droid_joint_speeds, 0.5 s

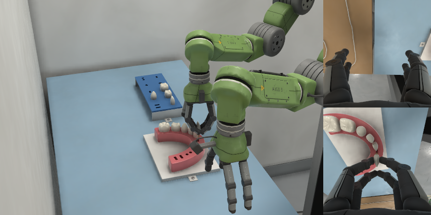R joints -33 -11 49 70 140 130 -9, 420 58 924, 0 14 -99, -100 5 0, 7, tips 18 -11 147, 18 11 147, -18 6 145, -18 -5 145. L joints 30 -19 71 60 60 -148 128, 426 398 988, 0 0 -100, 14 -99 0, 126, tips 18 74 147, 18 -74 147, -18 -74 147, -18 74 147. Torso joints 803. Base. Camera 666 1193 1677, -10 -86 -51, -99 13 -2

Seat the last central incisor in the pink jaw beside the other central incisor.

[-0.01, 0.01, -0.10, 0.03, 0.06, -0.13, 0.14, 1.00, 0.000, 0.000, 0.000, 0.000, 0.000, 0.000, 0.000, 0.000, 0.000, 0.000, 0.000, 0.000, 0.00, 0.00, 0.00, 0.00, 0.00, 0.00, 0.00, 0.00, 0.000, 0.000, 0.000, 0.000, 0.000, 0.000, 0.000, 0.000, 0.000, 0.000, 0.000, 0.000, 0.000, 0.000, 0.000, 0.000]
